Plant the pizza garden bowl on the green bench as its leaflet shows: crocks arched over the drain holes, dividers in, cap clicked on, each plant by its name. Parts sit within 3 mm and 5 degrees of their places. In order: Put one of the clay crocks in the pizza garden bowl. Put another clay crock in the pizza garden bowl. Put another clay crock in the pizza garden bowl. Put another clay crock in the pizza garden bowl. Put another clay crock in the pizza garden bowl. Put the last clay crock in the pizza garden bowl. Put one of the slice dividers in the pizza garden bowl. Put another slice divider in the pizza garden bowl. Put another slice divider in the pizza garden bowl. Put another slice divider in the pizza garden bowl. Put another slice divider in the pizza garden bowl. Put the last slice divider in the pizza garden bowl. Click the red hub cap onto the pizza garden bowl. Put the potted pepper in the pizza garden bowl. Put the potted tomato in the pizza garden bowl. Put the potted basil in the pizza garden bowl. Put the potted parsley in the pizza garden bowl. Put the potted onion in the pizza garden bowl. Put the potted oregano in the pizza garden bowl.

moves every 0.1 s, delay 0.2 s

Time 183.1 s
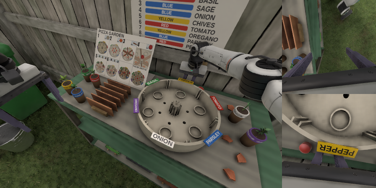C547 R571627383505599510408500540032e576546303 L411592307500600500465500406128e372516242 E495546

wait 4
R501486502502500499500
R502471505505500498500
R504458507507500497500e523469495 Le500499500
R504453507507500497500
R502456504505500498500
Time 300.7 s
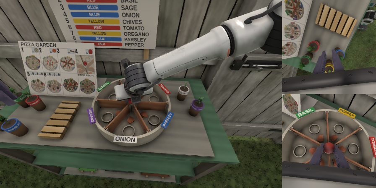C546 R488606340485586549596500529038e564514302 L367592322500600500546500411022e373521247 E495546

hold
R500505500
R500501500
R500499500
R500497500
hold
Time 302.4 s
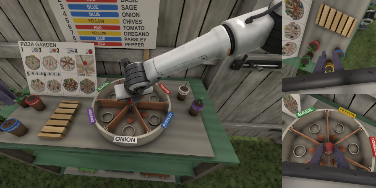C547 R488606339486587548596500529055e564513301 L367592321500600500546500411022e373521247 E495546

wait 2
R500487500 L491499497502497498540
R501474500 L481498494503493494540
R505473501499499500500 L472498491505491491540
R512480504497498499500 L467498490506489490540
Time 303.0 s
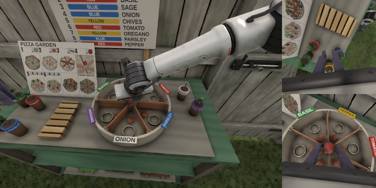C547 R488602339486587548596500529056e566511300 L364592320502600502549500413022e371522244 E495546

R525487508495497498500 L465498489507488491526
R536491512493496498500 L465499490508488491500
R543493514492494498500e537501491 L468501491507489492500
R546494514492494497500 L472503492506490493500
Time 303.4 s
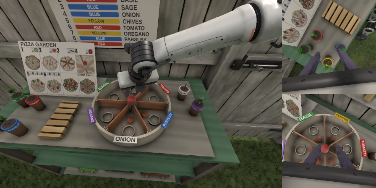C547 R498593343485590541594500534056e577509298 L348591315517597515565500424069e368526237 E495546

R547494515491494496500 L479509494505493495500
R547494515491494496500 L486512497504496497500
R547494515492494496500 L493508499502498499500
R547494515492493495500
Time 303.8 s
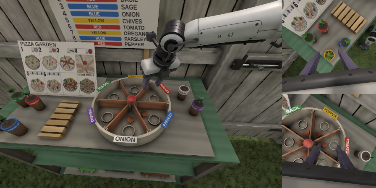C547 R516591349486595529591500541056e591511294 L339593313523594524573500431069e367530235 E495546

R548493514492493495500
R548493515492494495500
R548493515492494495500
R547493515492494495500
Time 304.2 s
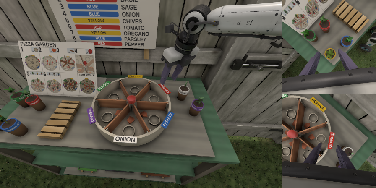C547 R537588355490598516587500550056e598514292 L338594312523594525573500432069e367530235 E495546

R544494514493494495500e494500504
R538495512494495495500
R530495510496496496500
R523497507497497496500
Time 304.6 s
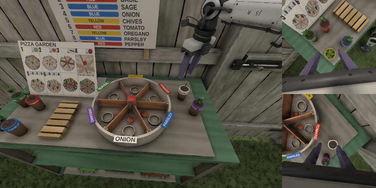C547 R556585362496600504582501558056e596515294 L338595312523594525573500432069e367530235 E495546

R513498504
hold
hold
R500500500500500500500
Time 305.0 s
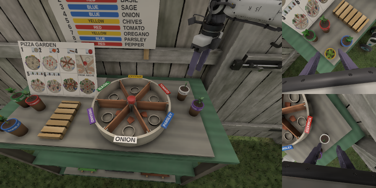C547 R564584364500600500580500561056e594516295 L338595312523594525573500432069e367530235 E495546

hold
hold
L500513499
L500527498
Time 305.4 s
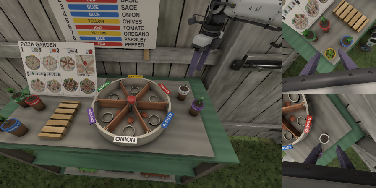C547 R565584364500600500580500561056e594516295 L338595312523594525573500432069e367530235 E495546

L500535498
L500535499
L500528500
L500519500
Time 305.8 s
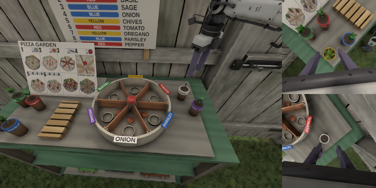C547 R564584364500600500580500561056e594516295 L338610312523594525573500432069e367534235 E495546

L500510500
hold
hold
hold
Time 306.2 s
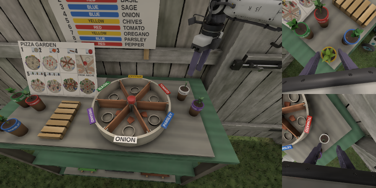C547 R564584364500600500580500561056e594516295 L338614312523594525573500432069e367536236 E495546

L499500500500500500460
L500500500500500500460
L500500500500500500460
hold
L500500500500500500460
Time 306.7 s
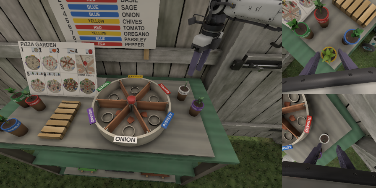C547 R564584364500600500580500561056e594516295 L338614312523594525573500432063e367536236 E495546

L500500500500500500490
L500500500500500500490
L500500500500500500490
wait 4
L500486500
L500471500
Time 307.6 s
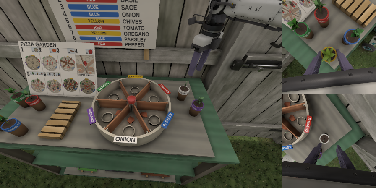C547 R564584364500600500580500561056e594516295 L338613312523594525573500432053e367536236 E495546

L505460502e500485493
L511455504
L520457508500499500500
L529464511499498500500
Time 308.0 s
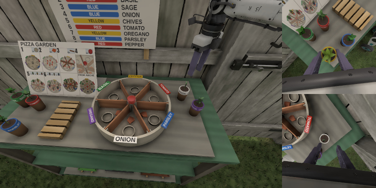C547 R564584364500600500580500561056e594516295 L341595313522594526574501432053e367530233 E495546

L538471514500498500500
R500500500 L544476516500498499500
L546483517500498499500
L548488518500498500500
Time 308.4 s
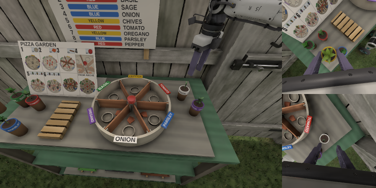C547 R564584364500600500580500561056e594516295 L356584319521594526576501435053e367527231 E495546

L549492519500498500500e504490509
L549494519500498499500
L549497518500498499500
L550499518500498499500
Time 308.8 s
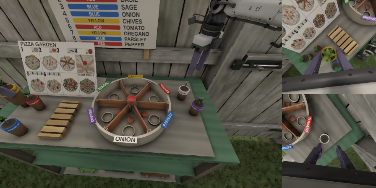C547 R564583364500600500580500561056e594516295 L377580327520594526578501437053e368523235 E495546

L549500519501498499500
L549500519501498500500
L549501518500498500500e513488523
L550501518500498499500e516487526
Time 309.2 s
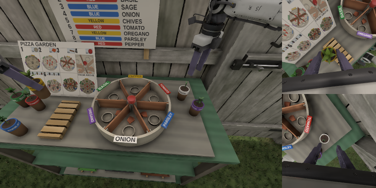C547 R564583364500600500580500561056e594516295 L398580336519594527580501440053e372520243 E495546

L549501518500497499500e518489527
L549502518500497500500e520490527
L549501519501498500500e523490528
L549501518501498500500
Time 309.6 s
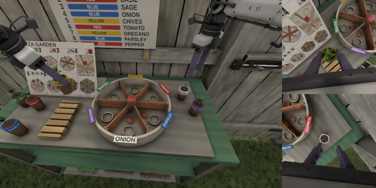C547 R564584364500600500580500561056e594516295 L420581344519594527582500443053e380515256 E495546

L549501518500498500500
L549500519501498499500
L549500519501498499500
L549502518500497500500
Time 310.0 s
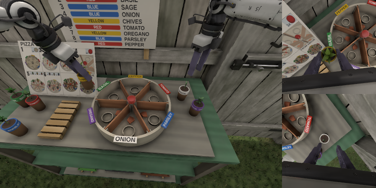C547 R564584364500600500580500561056e594516295 L442582353518594528584500446053e392512269 E495546

L549502518500497500500
L549503518501498500500
L548505519501498500500e543502521
L548509518501498500500e545505519
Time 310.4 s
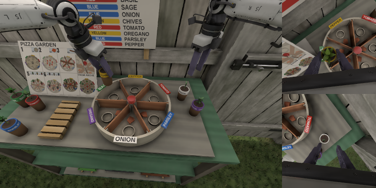C547 R564584364500600500580500561056e594516295 L463583361516594529586500449053e409512280 E495546

L546515518501498500500e545511517
L543522517501498500500
L534528513501498500500
L523532509
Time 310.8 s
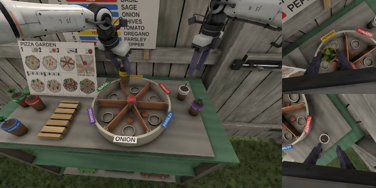C547 R564584364500600500580500561056e594516295 L483589369515594529588500452053e429517289 E495546

L511530506501499499500
L504524502
L501513500
hold
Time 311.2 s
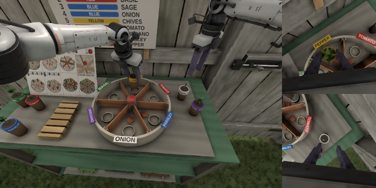C547 R564584364500600500580500561056e594516295 L490602372516594530588500453053e437525291 E495546

hold
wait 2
L499499501
hold
hold
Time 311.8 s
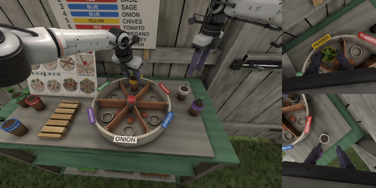C547 R564584364500600500580500561056e594516295 L490603372516594530588500453053e436525291 E495546

hold
L500506500
L500512499
L500514499
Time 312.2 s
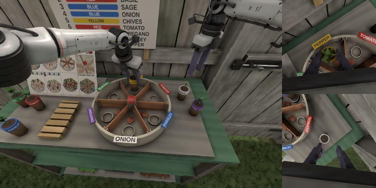C547 R564584364500600500580500561056e594516295 L490605372516594530588500453053e437526292 E495546

L500511500
L500506500
hold
hold
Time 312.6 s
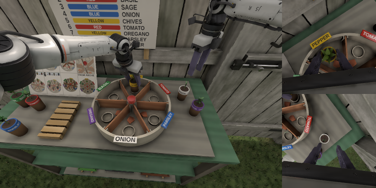C547 R564584364500600500580500561056e594516295 L490609372516594530588500453053e437528292 E495546

hold
L500500500500500500516
hold
hold
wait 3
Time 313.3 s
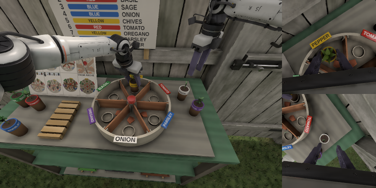C547 R564584364500600500580500561056e594516295 L490609372516594530588500453069e437528292 E495546

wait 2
L500486500
L500470500
L499460500
L499459499
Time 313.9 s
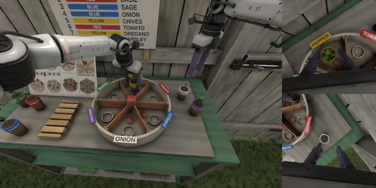C547 R564584364500600500580500561056e594516295 L490605372516594530588500453069e436525291 E495546

L496464499
L490472498
L477482495
L463490492500501500500
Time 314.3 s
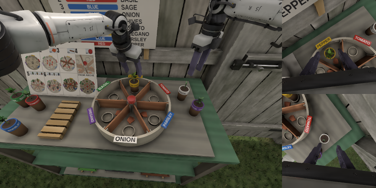C547 R564584364500600500580500561056e594516295 L488587371515594530588500453069e434517290 E495546

L453498490e458490488
L449501489
L448502488499501500500
L447502488499502500500
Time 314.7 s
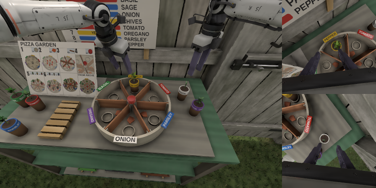C547 R564584364500600500580500561056e594516295 L472585367516594531588501453069e417513284 E495546

L447503488
L448503488
L448503488500501500500
L447503488e470503478
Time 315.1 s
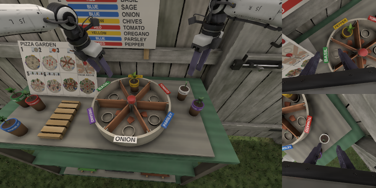C547 R564583364500600500580500561056e594516295 L446586361517594530587500451069e399514275 E495546

L447502488499501500500
L448502488
L448503488
L447503488500501501500
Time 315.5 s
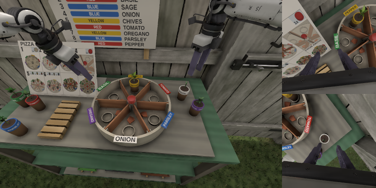C547 R564583364500600500580500561056e594516295 L426586356517594530586500449069e386517265 E495546

L447503488
L448503489500501500500
L448503489e488506485
L447503488500501500500e490504486
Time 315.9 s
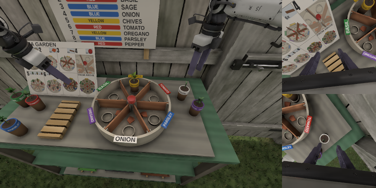C547 R564583364500600500580500561056e594516295 L400588350518594530585500448069e378521256 E495546

L448502488
L449503488500501500500
L452505490
L458508491
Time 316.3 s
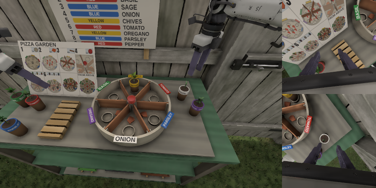C547 R564583364500600500580500561056e594516295 L380589345519594530585500447069e374524250 E495546

L470512493499501501500
L482514496
L493509499500500501500
L498503500
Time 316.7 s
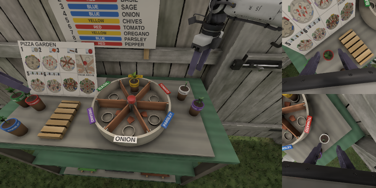C547 R564583364500600500580500561056e594516295 L364593341519594529584499446069e374527250 E495546

hold
hold
L500513501
L500527501
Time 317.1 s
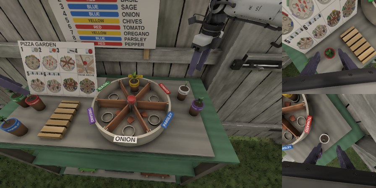C547 R564583364500600500580500561056e594516295 L363594341518594529584500446069e373527250 E495546

L500535500
L500535500
L500528500
L500519500
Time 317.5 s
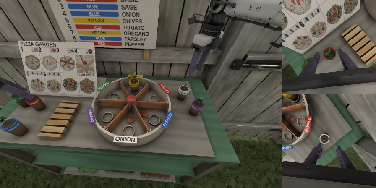C547 R564583364500600500580500561056e594516295 L363606341518594529584500446069e373533251 E495546

L500510500
hold
hold
hold
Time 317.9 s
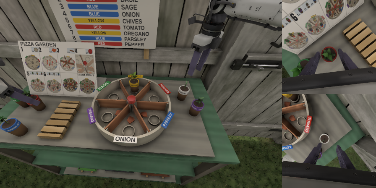C547 R564583364500600500580500561056e594516295 L363613341518594529584500446069e374535252 E495546

L500500500500500500460
L500500500500500500460
L500500500500500500460
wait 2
L500500500500500500460
L500500500500500500490
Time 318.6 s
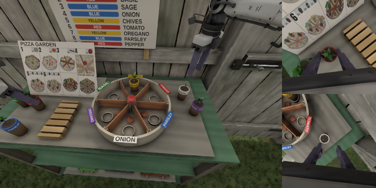C547 R564583364500600500580500561056e594516295 L363613341518594529584500446053e374535252 E495546

L500500500500500500490
L500500500500500500490
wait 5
L502486500
L505473501e499486496
L518467502e499481495
L532469502e498483493
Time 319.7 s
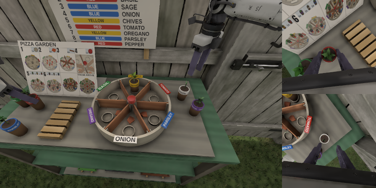C547 R564583364500600500580500561056e594516295 L364608341518594529584500446053e373532251 E495546

L543475502
L549481503
L553487504
L555490504
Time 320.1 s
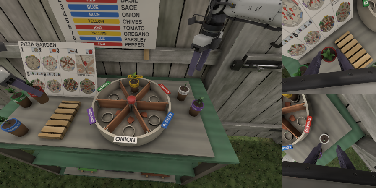C547 R564584364500600500580500561056e594516295 L381597343518594529584501446053e373526248 E495546

L555492503
L554492504e510488513
L554492504e512486514
L555492504
